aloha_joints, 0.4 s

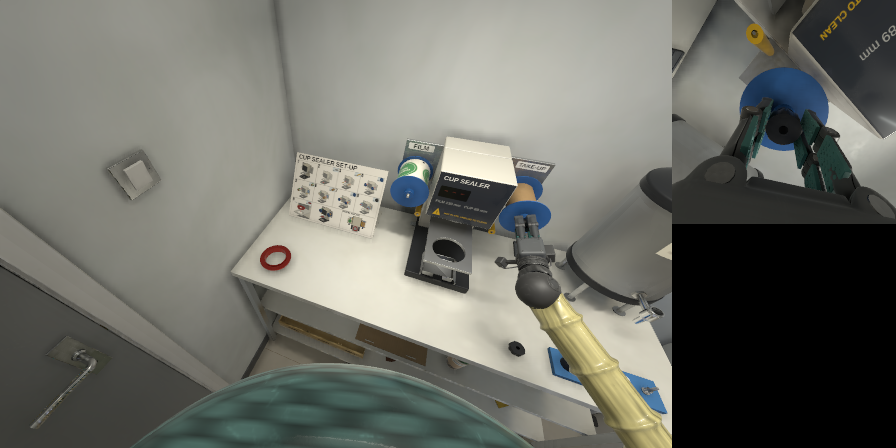R joints 166 131 6 126 -22 44 -49, 687 -527 300, 95 -31 -1, 15 43 89, 39. Torso joints 771. Base. Camera 130 5 841, 70 5 -72, 7 -100 0
[2.903, 2.280, 0.112, 2.203, -0.383, 0.764, -0.855, 0.35, 0.771, 0.000, 0.000, 0.000]

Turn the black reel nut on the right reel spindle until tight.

[2.910, 2.319, 0.128, 2.203, -0.371, 0.754, -0.811, 0.30, 0.771, 0.000, 0.000, 0.000]
